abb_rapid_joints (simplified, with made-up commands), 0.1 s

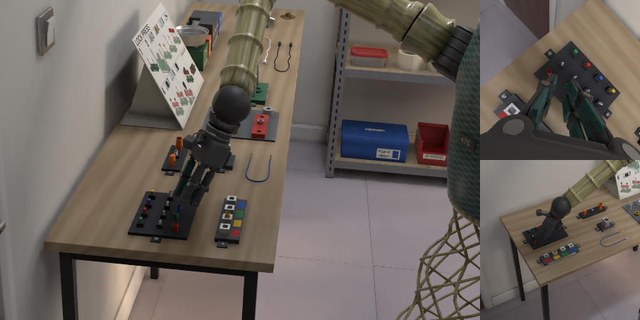R joints 122 41 40 113 75 46 -107, 781 -219 82, 42 1 -91, 5 -100 1, 22. Torso joints 607. Base. Camera 1312 1313 962, -35 -83 -44, -93 37 5
MoveAbsJ [121.7,40.9,40.4,112.6,74.9,45.9,-107.1], v10, fine, tool0;
g_MoveTo 22.0;
Set_torso [606.6];
Set_base [0.0,0.0,0.0];

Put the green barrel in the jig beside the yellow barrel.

MoveAbsJ [121.0,41.8,39.9,109.1,79.5,41.3,-121.4], v200, fine, tool0;
Set_base [0.2,0.0,0.0];
